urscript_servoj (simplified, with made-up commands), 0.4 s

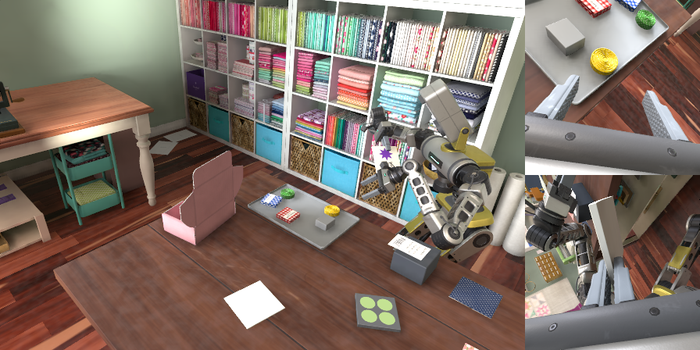R joints 70 63 -37 130 -53 68 -109, 301 -91 214, 1 85 -53, 0 -53 -85, 6. L joints 61 42 -40 130 -130 91 54, 475 129 135, 73 -28 -63, -25 -96 14, 82. Torso joints 272. Base. Camera 1055 1435 962, -10 -87 -49, -99 10 2
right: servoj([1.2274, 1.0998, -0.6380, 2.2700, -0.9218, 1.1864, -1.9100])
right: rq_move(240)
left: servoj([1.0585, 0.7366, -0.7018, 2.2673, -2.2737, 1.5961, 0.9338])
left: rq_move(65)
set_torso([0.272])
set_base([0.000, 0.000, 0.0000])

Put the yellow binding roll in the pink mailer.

right: servoj([1.2230, 1.1061, -0.6306, 2.2723, -0.9151, 1.1869, -1.9174])
right: rq_move(255)
left: servoj([1.1790, 0.5430, -0.9374, 2.0844, -2.5533, 1.7699, 1.1605])
set_base([0.000, 0.000, -0.0003])
